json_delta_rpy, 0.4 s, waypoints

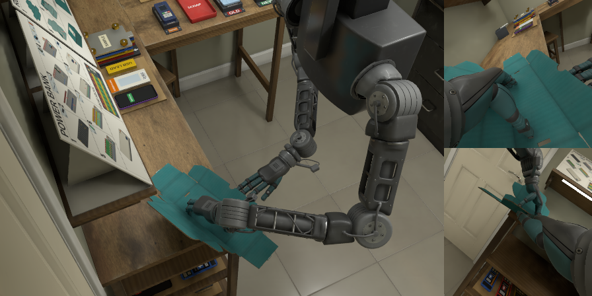R 292 98 745, 49 11 -87, 84 19 50, 29, tips 55 104 74, 27 144 97, 4 153 102, -17 145 98. L 487 135 816, -7 -7 -100, -43 90 -3, 96, tips 15 13 123, 21 -107 124, 2 -110 125, -13 -107 121. Base. Camera 769 796 2110, -26 -54 -80, -90 43 0

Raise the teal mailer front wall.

{"right": {"position": {"x": 10.1, "y": 5.5, "z": 37.2}, "rotation": {"roll": -1.8, "pitch": 7.5, "yaw": -0.2}, "thumb": {"thumb_x": 0.9, "thumb_y": -0.5, "thumb_z": 0.2}, "index": {"index_x": 0.0, "index_y": 0.1, "index_z": -0.1}, "middle": {"middle_x": 1.5, "middle_y": 1.3, "middle_z": -1.1}, "ring": {"ring_x": -0.1, "ring_y": 0.1, "ring_z": -0.1}}, "left": {"position": {"x": -2.4, "y": 0.6, "z": -9.4}, "rotation": {"roll": 1.8, "pitch": 1.3, "yaw": 0.3}, "thumb": {"thumb_x": -0.3, "thumb_y": -1.0, "thumb_z": 0.0}, "index": {"index_x": 0.0, "index_y": 0.7, "index_z": -0.1}, "middle": {"middle_x": -1.9, "middle_y": -1.0, "middle_z": 1.1}, "ring": {"ring_x": 0.7, "ring_y": -0.8, "ring_z": 0.1}}, "base": {"forward": 0.0, "left": 0.1, "turn_left": 0.0}}
